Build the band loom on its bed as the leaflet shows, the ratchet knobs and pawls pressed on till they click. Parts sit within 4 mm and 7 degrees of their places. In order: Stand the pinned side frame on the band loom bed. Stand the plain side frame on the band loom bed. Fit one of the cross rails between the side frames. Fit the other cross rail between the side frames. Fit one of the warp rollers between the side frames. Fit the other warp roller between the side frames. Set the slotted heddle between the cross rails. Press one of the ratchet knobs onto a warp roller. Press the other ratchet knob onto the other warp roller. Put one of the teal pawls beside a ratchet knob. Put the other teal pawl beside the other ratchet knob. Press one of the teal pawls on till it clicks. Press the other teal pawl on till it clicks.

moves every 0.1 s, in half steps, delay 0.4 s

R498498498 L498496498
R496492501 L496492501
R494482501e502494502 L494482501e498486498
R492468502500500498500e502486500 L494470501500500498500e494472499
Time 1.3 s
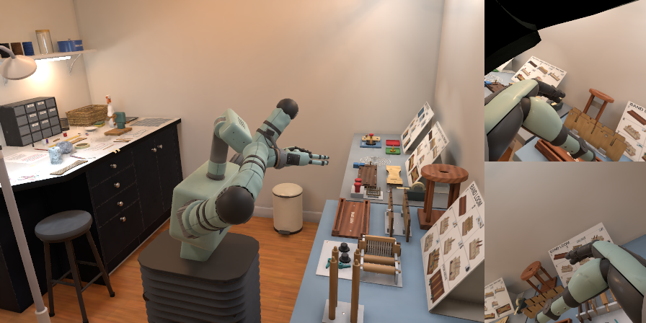C519 R552603547559522577578507438081t513490603i518589604m503590605e489601458 L559643660561527425421520442081t513510603i518411604m503411605e541584645

R490456500e498476500 L494458499e495464497
R492452500e494470503 L494450499e496460489
R496444499e493464503 L496444501e497456482
R500448498e493466503 L498448500500500500500e499460484
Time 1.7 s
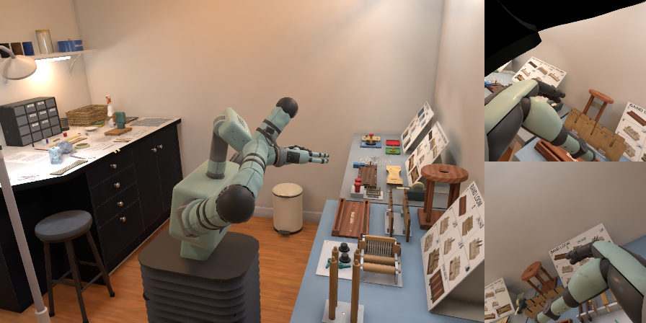C519 R551601547559522577578507438081t513490603i518589604m503590605e490600458 L559641660561526425421520442081t513510603i518411604m503411605e541582644

R500454500e493466503 L500454498e500464488
R500460500e493468503 L498458498e500466490
R498462498e492470502 L498460498e500468492
R498458498e492468502 L498458500e500466490
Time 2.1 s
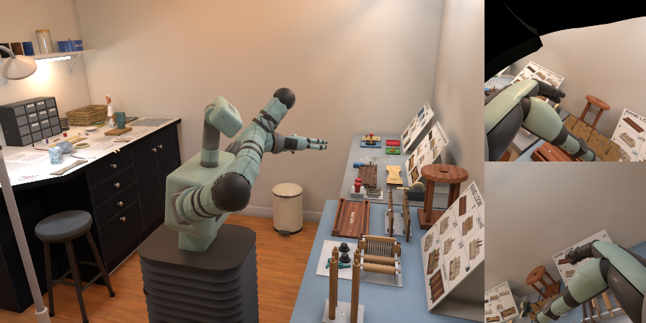C519 R550588548559522577578506438081t513490603i518589604m503590605e487591459 L558628661561526425421520443081t513510603i518411604m503411605e538570642

R498458498e493468503 L498458500e500466490
R498460498e494468503 L498460498e500468490
R500460498e494468503 L498460498e500468490
R500462498e496470503 L498460498e502470489
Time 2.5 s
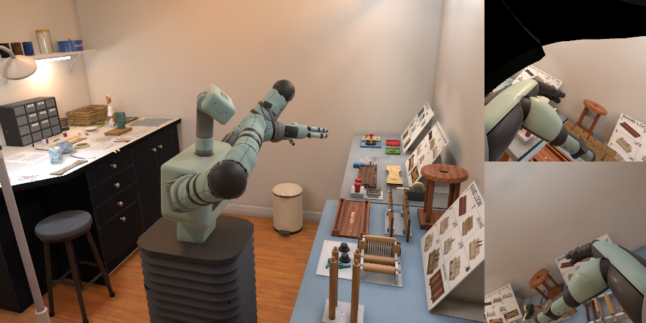C519 R550580548559522577578506438081t513490603i518589604m503590605e486585460 L559620660561526425421520443081t513510603i518411604m503411605e538564641

R498462500e496468503 L498460500e502468489
R498460500e496468503 L498458498e500468488
R500462498e496472503 L498460498e500468488
R500464498e498474502 L500464498e502470489
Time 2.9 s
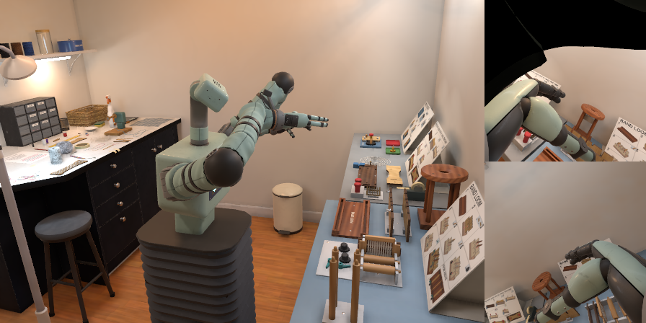C519 R551571548559522577578506438081t513490603i518589604m503590605e484576461 L559611660561526425421520442081t513510603i518411604m503411605e537554639

R500470498e500476500 L500470500500500502500e503474495
R500480498e500482500 L498480500e505478503
R500492498500500502500e502494500 Le505490503
hold
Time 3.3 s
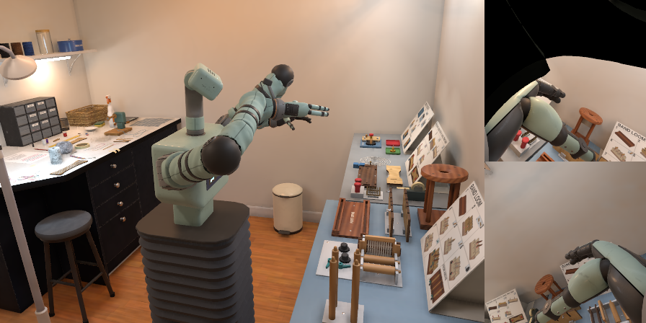C519 R551563548559522577578506438081t513490603i518589604m503590605e483569461 L559603660561526425421520442081t513510603i518411604m503411605e537547637

hold
L500494498
hold
B500500499
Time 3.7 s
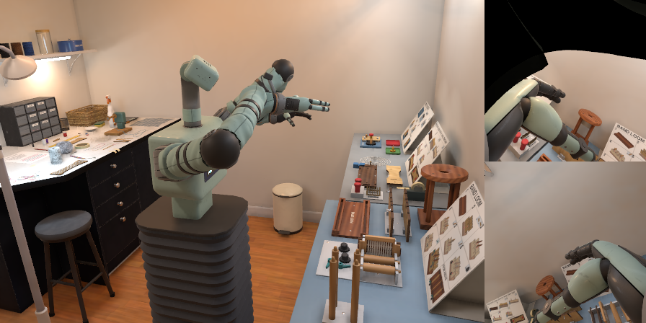C519 R552561547559522578578507438081t513490603i518589604m503590605e484567461 L559601660561526425421519442081t513510603i518411604m503411605e537544638

B501499489
B503497474
B504495458
R498498492 B505494445
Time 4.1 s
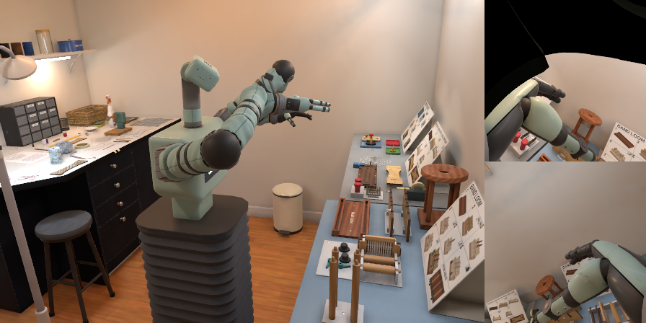C519 R552561547559522578578507438081t513490603i518589604m503590605e484567461 L560601660561526425420519443081t513510603i518411604m503411605e537544637

B506493437
B507492436
L494496501 B506493439
B505494446
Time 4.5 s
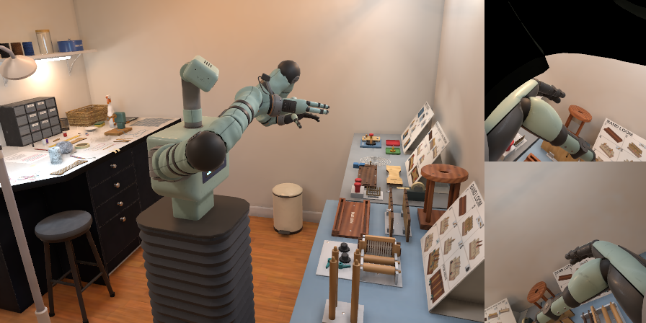C519 R549561537566523571572507431081t513490603i518589604m503590605e475567457 L568601648553526419415519450081t513510603i518411604m503411605e542544629

B504495459
B503497475
hold
hold
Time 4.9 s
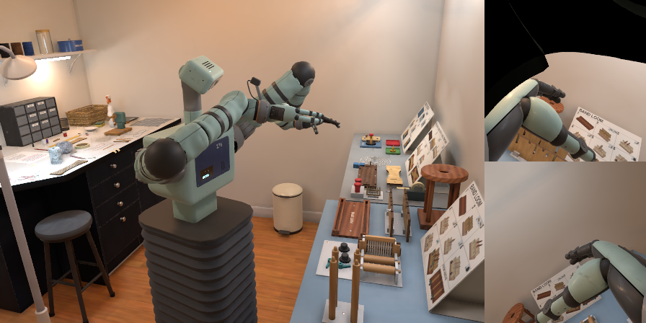C519 R540561511580522556556507417081t513490603i518589604m503590605e449567450 L581601617535526410407519469081t513510603i518411604m503411605e553544603

hold
hold
hold
hold
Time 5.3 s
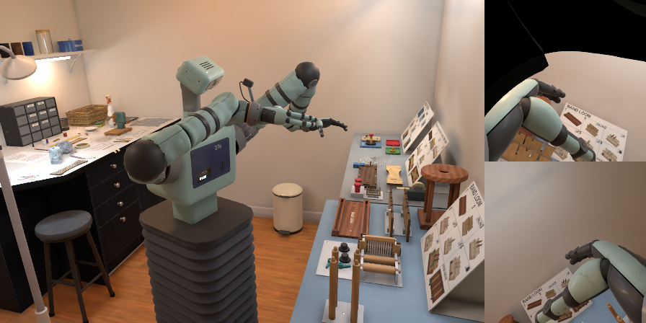C519 R537561506582522552552507415081t513490603i518589604m503590605e443567449 L583600610531526409406519473081t513510603i518411604m503411605e555544597

hold
hold
Li501500500m501500500
Li502500500
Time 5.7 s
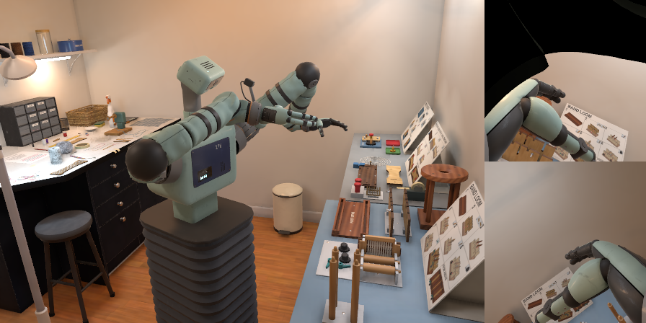C519 R537561507582522552552507415081t513490603i518589604m503590605e443567450 L583601611531526409406519473081t513510603i518411604m503411605e555544597

Lm502500500
hold
hold
hold
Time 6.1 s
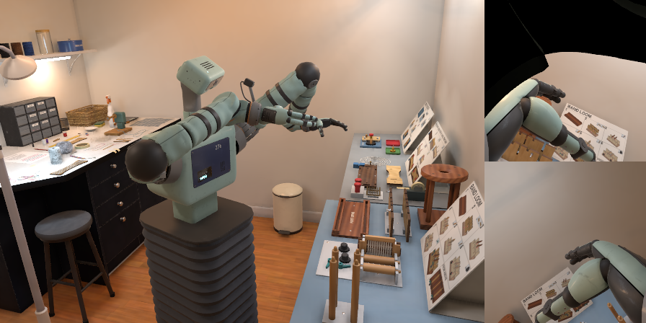C519 R537561507582522553552507415081t513490603i518589604m503590605e443567449 L583601611531526409406519473081t513510603i519411604m504411605e555544597

hold
L498498500504500501500t500497501i500506501m500504500
L500498502511502502500t500491501i500512501m500509500
L502496502517502505500t500489501i500514501m500512500e499510464
L502496502524502508500t500488500i500512500m500512500
L504498501530504508500t500489500i500511500m500512500e496518446
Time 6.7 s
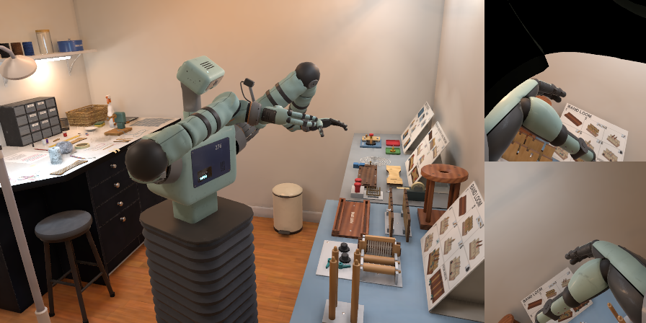C519 R537561507582522552552507415081t513490603i518589604m503590605e443567449 L583601611531527409406519473081t513510603i520411604m506411605e555544596

L506498499534504508500t500489500i500511500m500512500e490518447
L506498501534504510500t500487500i500511500m500512500e487518445
L505498503534504510500t500488500i500505500m500512500e488520449
L507498503536504509500t500490500i500506500m500505500e488524449
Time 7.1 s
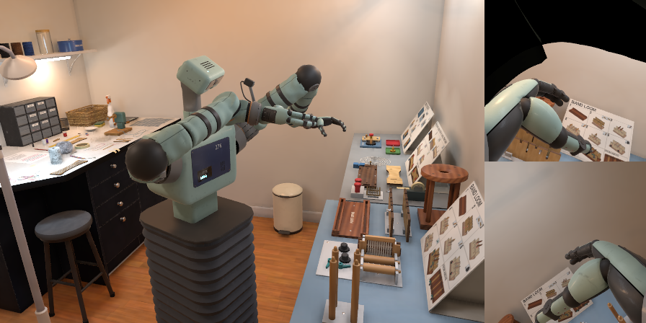C519 R537561507582522552552507415081t513490603i518589604m503590605e443567449 L584601611528542414404518478060t513498605i520427606m505424605e554547587

L506498501536504509500t500497500m500505500
L506500501536504509500i500501500m500501500
L508500500534504510500t501490497i500506498m500507498
L508500500534504510500t500498500i500501500m500501500
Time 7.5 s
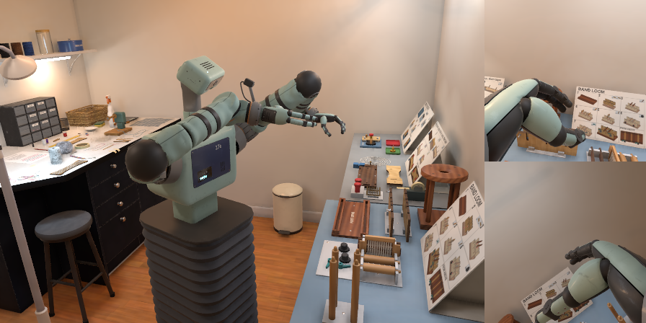C519 R537561507582522552552507415081t513490603i518589604m503590605e444567450 L586602612522563425402516485036t513486605i520438606m505437605e552550578

L506502501534504510500t500492498i500505499m500504499
L506502501536504509500t499503501i500498501m500498501
L506500501536504509500
L506500499534504510500t500504501
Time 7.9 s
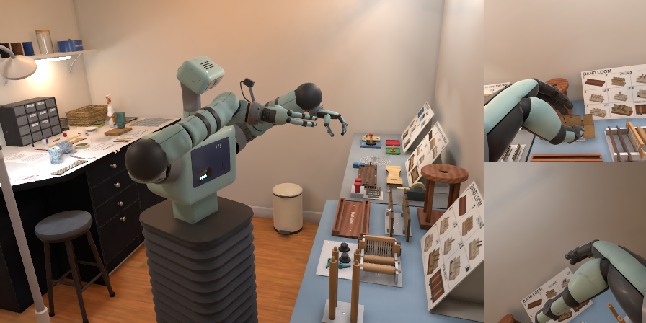C519 R537561507582522552552507415081t513490603i518589604m503590605e443567450 L588603612513584448401511493022t513478604i520443605m505443605e551562565

L508502498534504510500
L508502500534506510500
L506502501534506510500
L506504501536504509500
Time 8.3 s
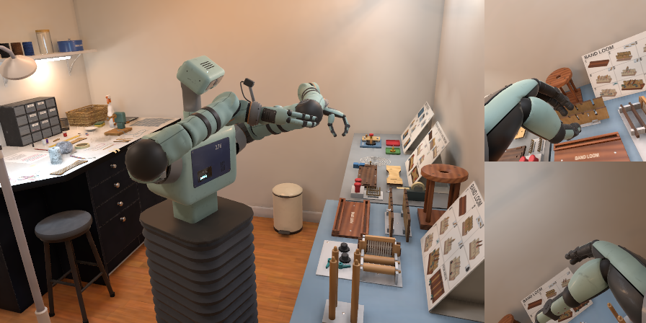C519 R537561507582522552552507415081t513490603i518589604m503590605e443566450 L590604613504596473400504498024t512478604i520442606m505442605e550574557

L508504500536504509500
L508504500534504510500
L506504501534504510500
L506504501534504510500
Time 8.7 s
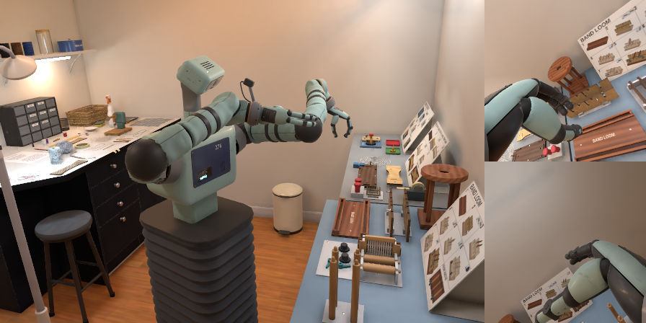C519 R537561507582522552552507415081t513490603i518589604m503590605e443566450 L591606614496600500400496502025t513479604i520442606m505442605e548586553

L508506500534506510500
L506506501535506512500e494562503
L506506501535504512500e498574513
L508508500535504512500e502580522
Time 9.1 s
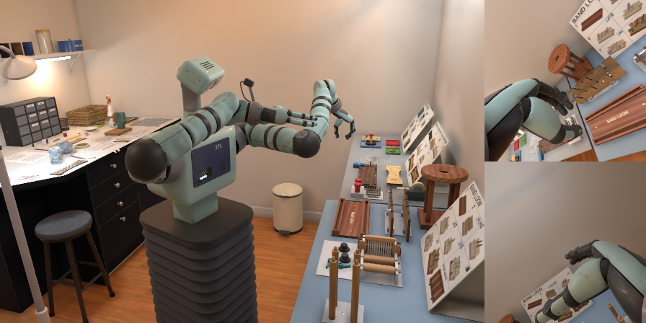C519 R537561507582522552552507415081t513490603i518589604m503590605e443566450 L593607614488596527401487503025t513479604i520442606m505442605e546598551

L508508500535504512500e504580530
L507510503535504512500e500572531
L507508503535504512500e495558525
L506508501533506512500e497556529
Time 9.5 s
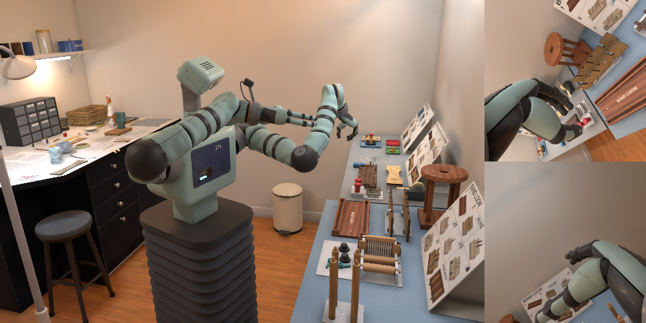C519 R537561507582522552552507415081t513490603i518589604m503590605e443566450 L595608615482583552403477502025t513479604i520442606m505442605e545613553

L506510501533506514500e495554529
L507510503533504514500
L507510503533504514500
L507512503533504514500
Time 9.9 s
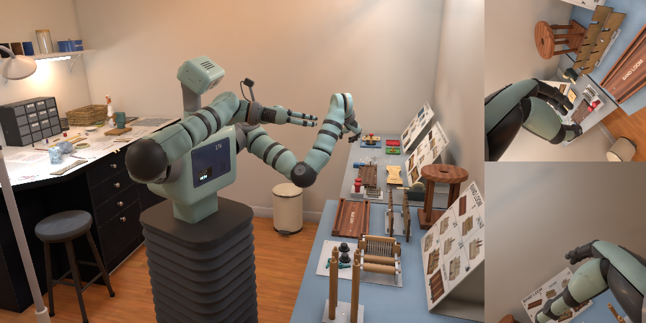C519 R537560507582522552552507415081t513490603i518589604m503590605e443566450 L597610615477567571405469498025t513479604i520442606m505442605e545624558

L507512503535504514500
L507512503535504514500
L505512503533504514500
L505512503532502516500
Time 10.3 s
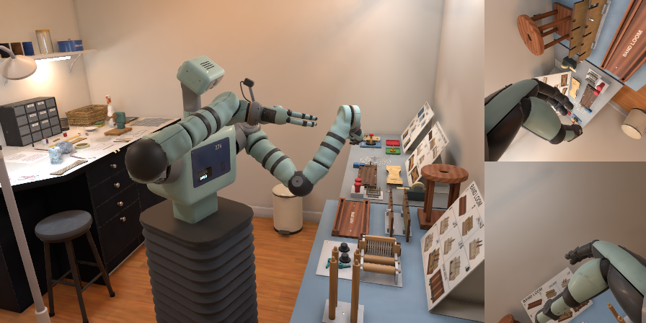C519 R537561507582522552552507415081t513490603i518589604m503590605e443566450 L599612616474540588409459491025t513479604i520442606m505442605e542636564

L507512503532502516500e498538541
L507512503534504516500e503544560
L505514505534504516500e502542565
L505514505532502516500e502534563
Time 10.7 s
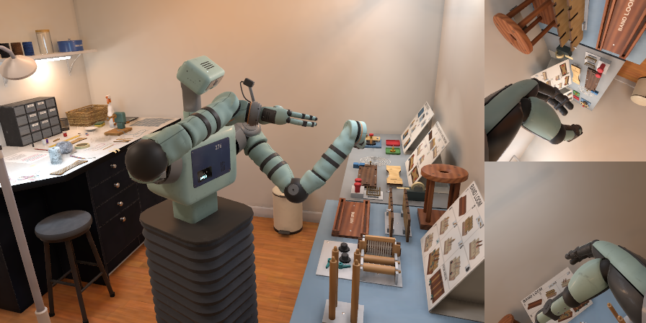C519 R537561507582522552552507415081t513490603i518589604m503590605e443566450 L600614617473516595413454483025t513479604i520442606m505442605e540642568

L505514505532502518500e504528564
L505512505532502518500e504524564
L505512505532502518500e502520561
L505514505532502518500e497518549
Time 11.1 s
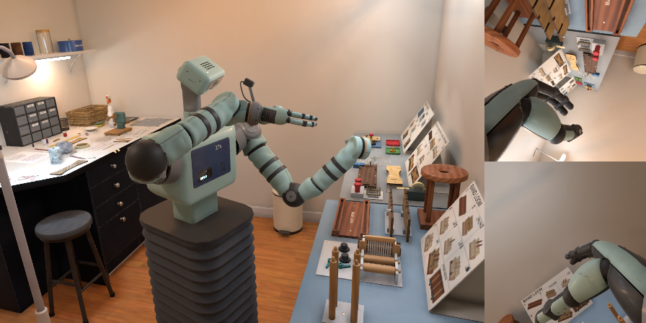C519 R537561507582522553552507415081t513490603i518589604m503590605e443567450 L602617617475484596420448471025t513480604i520442606m505442605e539653583

L503514506532500518500
L503514506532500518500
L505514503532500518500e483514519
L505516503532500518500e483514518
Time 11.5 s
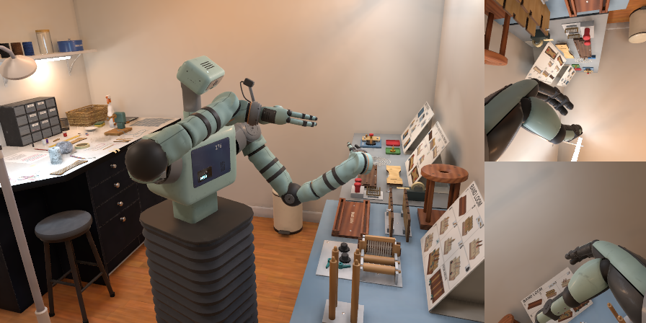C519 R537561507582522553552507415081t513490603i518589604m503590605e443567450 L604620617481458589427446459025t513480604i520442606m505442605e539658596

L503516504530500521500
L503514506530498521500
L503514506530498521500
L503516506530498521500
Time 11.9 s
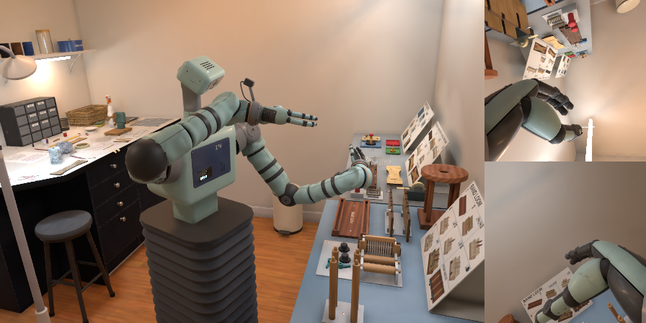C519 R537561507582522552552507415081t513490603i518589604m503590605e443567450 L606623618489435575435448445025t513480604i520442606m505442605e536661601

L503516506530498521500
L505516503530496521500
L505514503530496521500
L503514504530496521500
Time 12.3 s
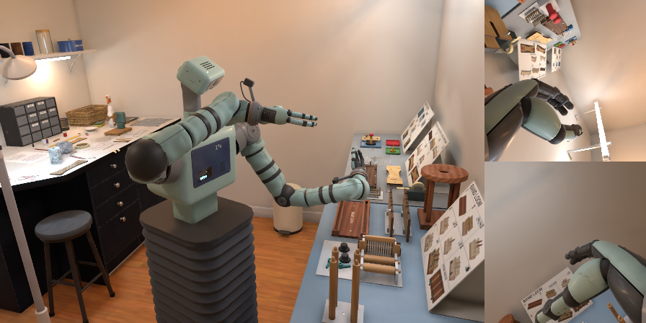C519 R537561507582522553552507415081t513490603i518589604m503590605e443567450 L608627618500418558444452433025t513480604i520442606m505442605e532664607

L503514506530496521500
L503514506530496521500
L503514504532496520500
L505512503532496520500
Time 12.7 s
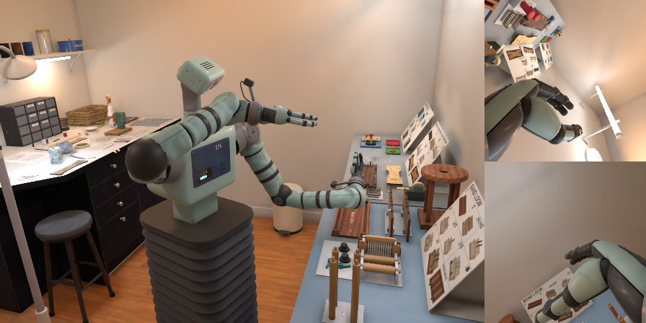C519 R537561507582522553552507415081t513490603i518589604m503590605e443567450 L609630618511409540452460422025t513480604i520442606m505442605e530665611

L505510505530496521500
L505512505530496519500
L505510505532498518500
L505510505532498520500
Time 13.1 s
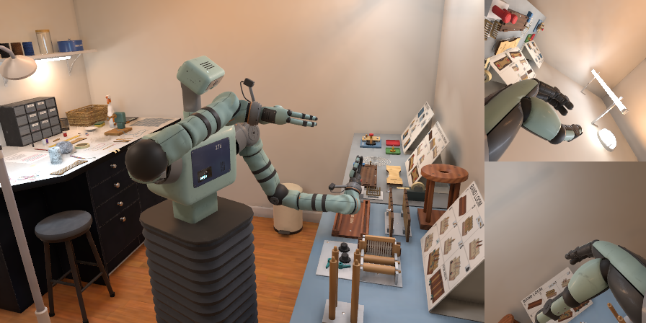C519 R537561507582522553552507415081t513490603i518589604m503590605e443567450 L611634618525405518460473413025t513480604i520442606m505442605e527667618

L505510503530496519500
L505508503532496518500
L505508503532496520500
L505508503532496518500
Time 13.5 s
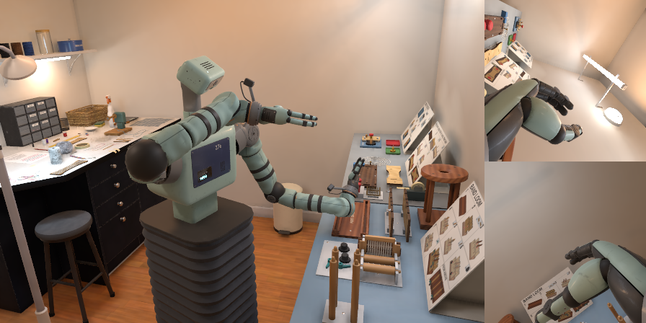C519 R537561507582522553552507415081t513490603i518589604m503590605e443567450 L613637618542409493466491406025t513480604i520442606m505442605e523667627

L505508505532498518500
L507508505532498518500
L507506503532496518500
L507504503532496518500
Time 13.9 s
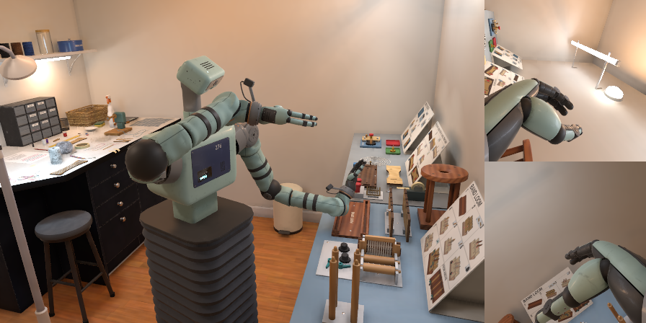C519 R537561507582522553552507415081t513490603i518589604m503590605e443567449 L615640618554419476469507405025t513480604i520442606m505442605e520667632

L507504503532498518500
L507506503534498518500
L507504503532498516500
L504500501518500509500
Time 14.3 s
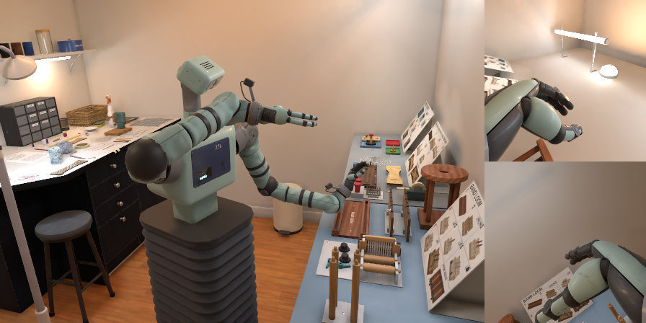C519 R537561507582522553552507415081t513490603i518589604m503590605e443567449 L618643619566438458468528409025t513480604i520442606m505442605e517665641

hold
hold
hold
hold
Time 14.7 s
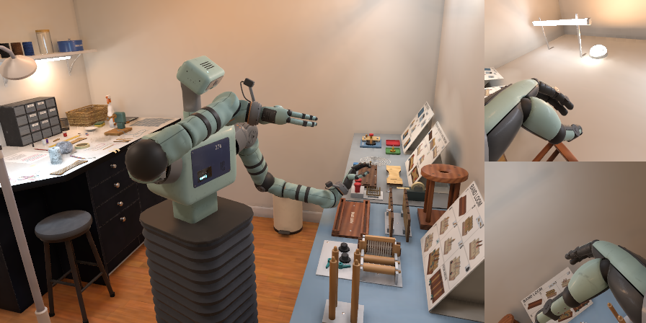C519 R537561507582522553552507415081t513490603i518589604m503590605e444567449 L620645619573457447465543417025t513480604i520442606m505442605e515663647

L496496501
L494494501
L494492501
hold
hold
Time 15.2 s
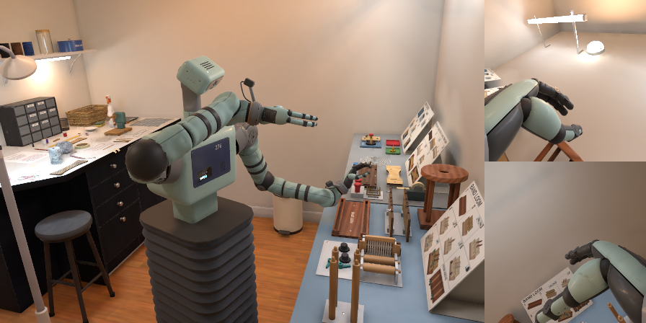C519 R537561507582522552552507415081t513490603i518589604m503590605e444567449 L620646619574459446465544418025t513480604i520442606m505442605e515663647

L502500500514498508500
L508502500529496515500
L509502502534498518500
L507504503532498518500
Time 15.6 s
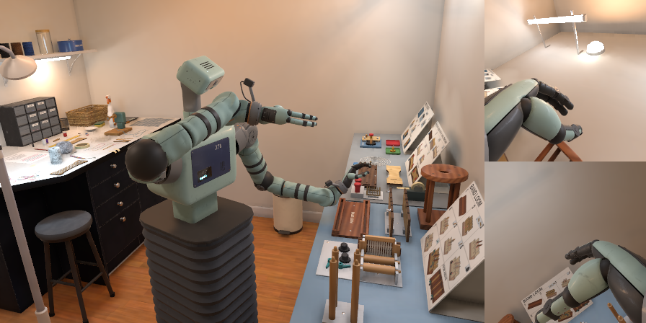C519 R537561507582522552552507415081t513490603i518589604m503590605e444567449 L620645619574459446465544418025t513480604i520442606m505442605e514663648

L509504502532498518500
L510504500534498518500
L510504500534498516500
L510502500534498516500
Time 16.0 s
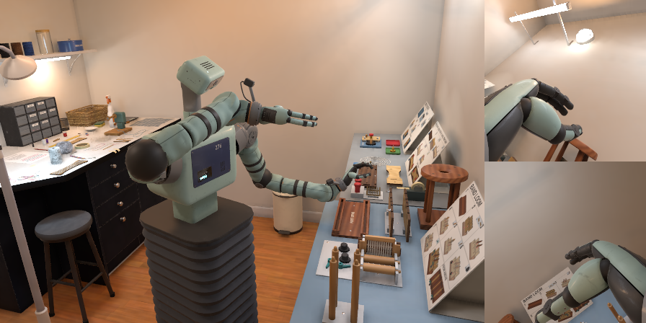C519 R537561507582522552552507415081t513490603i518589604m503590605e444567449 L623648619579482441460557429025t513480604i520442606m505442605e512661652

L510502500534498518500
L510502500534498518500
L510500500532498516500
L512500498534500516500
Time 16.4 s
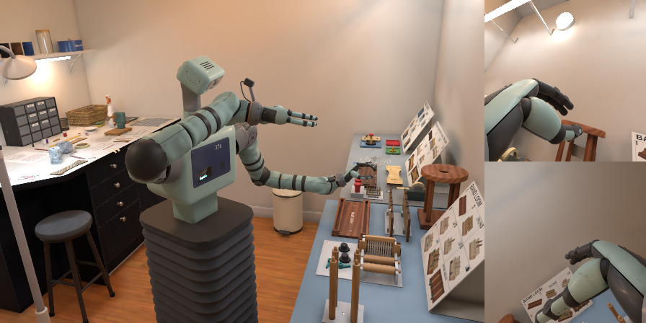C519 R537561507582522552552507415081t513490603i518589604m503590605e444567449 L626650619580508441452568444025t513480604i520442606m505442605e511660654

L511502496534500516500
L510504498534498518500
L510504500534498518500
L512504500534498518500
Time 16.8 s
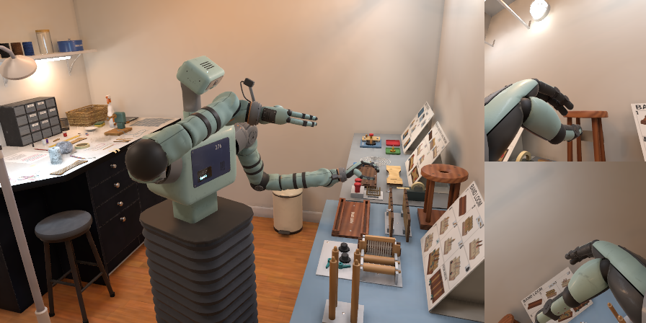C519 R537561507582522552552507415081t513490603i518589604m503590605e444567449 L628652619579530446445573459025t513480604i520442606m505442605e510664649

L512504500534498518500
L512502500532498518500
L514502497534500518500
L514502497534500516500
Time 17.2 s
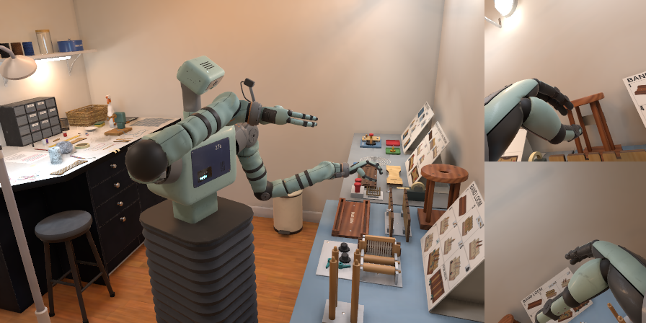C519 R537561507582522552552507415081t513490603i518589604m503590605e444567450 L632654619573555459434572481025t513480604i520442606m505442605e515669632

L514502497534500516500
L511504496534498516500e534490485
L511502496534498516500e533488483
L514504497532500518500
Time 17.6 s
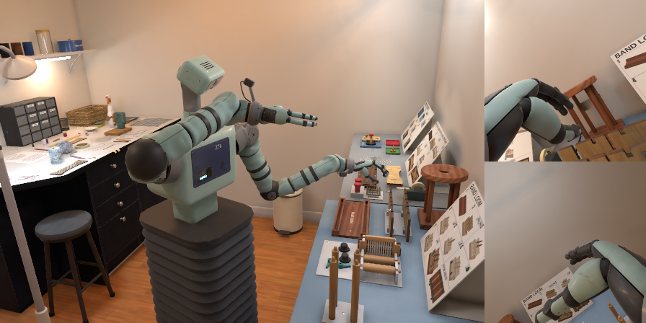C519 R537561507582522552552507415081t513490603i518589604m503590605e444567450 L635656619564573476425566498025t513480604i520442606m505442605e522667631

L514504497532500518500
L513504495534498516500
L513504495534498516500
L512504498534500516500
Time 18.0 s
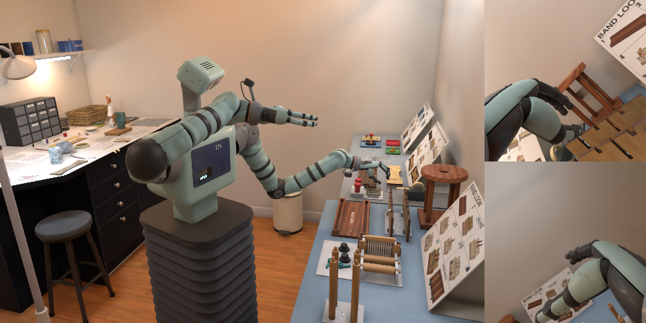C519 R537561507582522552552507415081t513490603i518589604m503590605e444567450 L638658619555583494418556511025t513480604i520442606m505442605e527665629

L511506496534500518500
L513504495534498518500
L513506495534498516500
L513508495534500516500
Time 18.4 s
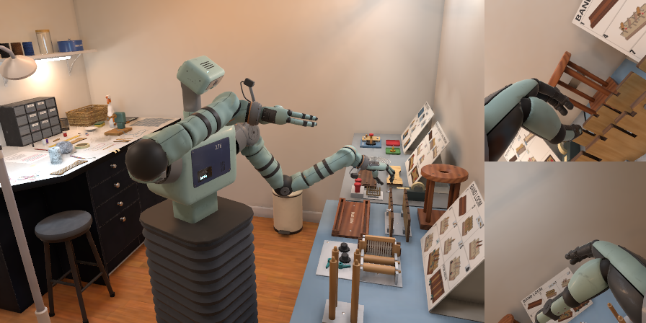C519 R537561507582522552552507415081t513490603i518589604m503590605e443567449 L641661619542588519411538524025t513480604i520442606m505442605e536660627

L513514495532500516500
L512522498532500516500
L510534498527500513500
L507544497520500510500
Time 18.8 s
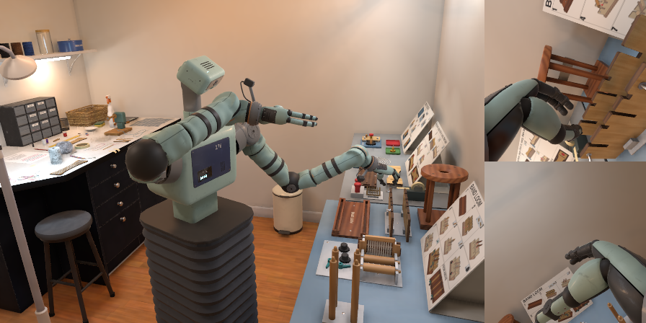C519 R537561507582522552552507415081t513490603i518589604m503590605e443567450 L644663619532586540407521530025t513480604i520442606m505442605e542657624

L502528498511500506500
hold
hold
hold
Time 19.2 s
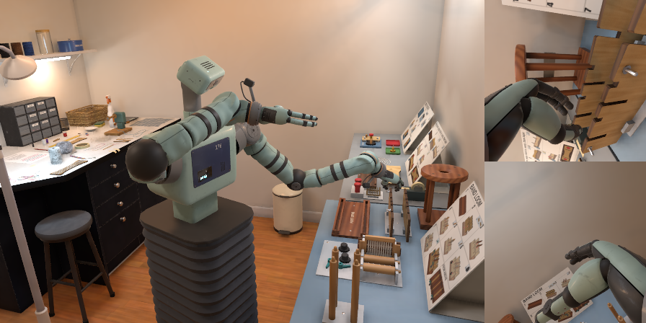C519 R537561507582522552552507415081t513490603i518589604m503590605e443567450 L647671619521577560405501532025t513480604i520442606m505442605e548653621

L498512500
L500530500
L498540498
L498542498
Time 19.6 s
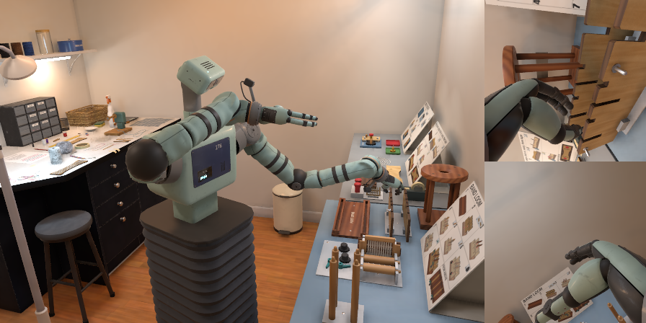C519 R537561507582522552552507415081t513490603i518589604m503590605e443566450 L647672619521577561405500532025t513480604i520442606m505442605e548653621

L498542498
L498542500t500497500i500504500m500503500
L498536500500500498500t500495500i500506500m500505500
L498526498t500495500i500506500m500505500
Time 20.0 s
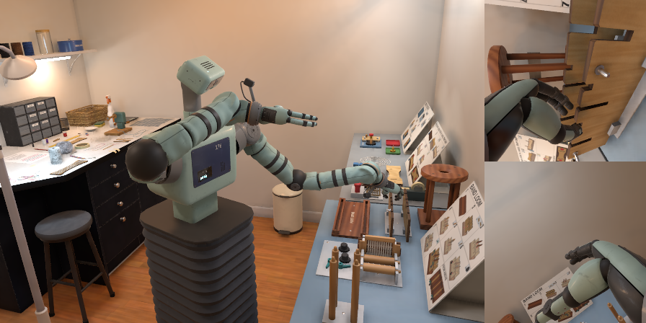C519 R537561507582522552552507415081t513490603i518589604m503590605e443567450 L647681619521577561405500532025t513480604i520442606m505442605e546654621

L496512501t500495500i500506500m500505500
Lt500496500i500506500m500505500
L498496500t500496500i500507500m500505500
Lt500496500i500507500m500506500
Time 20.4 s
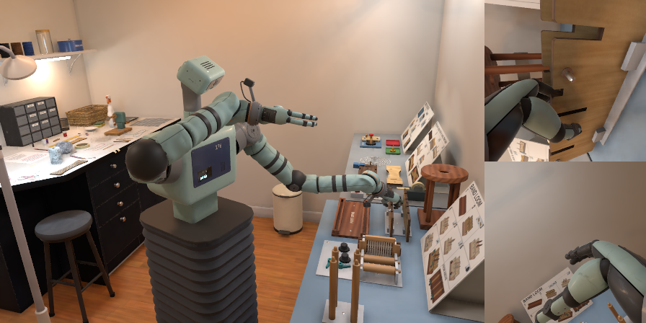C519 R537561507582522552552507415081t513490603i518589604m503590605e443567450 L647689619521576561405500532019t513477604i520446606m505445605e546654621

Lt500496500i500507499m500506500
Lt500501500i500502499m500506500
Lt501490497i498508497m500504498
Lt503470486i495516493m499511493
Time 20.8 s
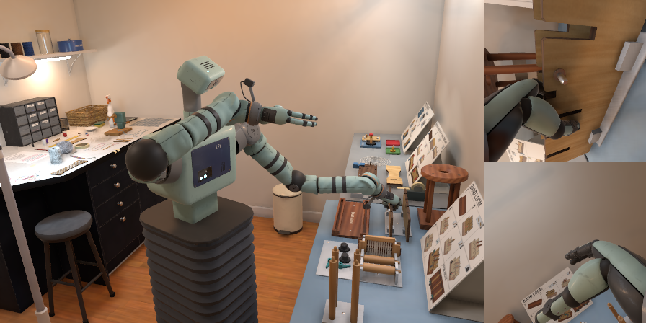C519 R537561507582522552552507415081t513490603i518589604m503590605e443567450 L647690619521577561405501532007t513472605i520453607m505452606e546654621

Lt507456471i493524487m498518486
Lt508454466i491526485m497521485
hold
hold
